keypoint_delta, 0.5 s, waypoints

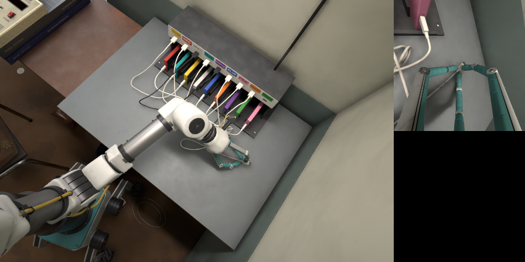R 225 824 166, 66 72 -22, 7 -35 -93, 14, tips 0 -13 200, 11 6 199, -12 6 199. Base. Camera 841, 8 95 31, 100 -8 0

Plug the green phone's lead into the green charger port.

R501502494501498505503501513t500501500i499500500m501500500 B500500500
